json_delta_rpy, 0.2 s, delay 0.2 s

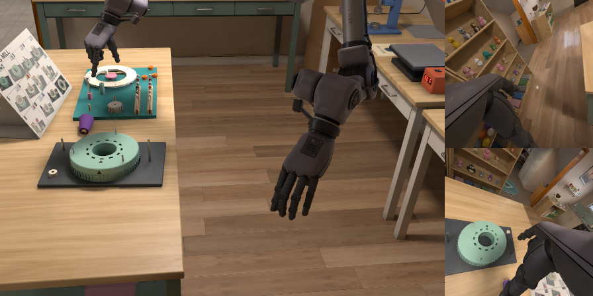R 375 -420 297, -6 -5 -100, 100 5 -6, 72, tips 15 -12 123, 26 105 125, 5 44 74, -11 40 66, -27 38 59. L 592 424 327, 0 0 -100, -100 0 0, 96, tips 15 12 123, 26 -105 124, 5 -106 125, -16 -106 122, -40 -102 103. Base. Camera 1310 769 947, -67 -50 -55, -61 79 3

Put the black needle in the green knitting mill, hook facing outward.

{"right": {"position": {"x": -17.8, "y": -19.4, "z": -16.9}, "rotation": {"roll": -2.7, "pitch": 5.0, "yaw": 5.0}, "grip": 0.74}}
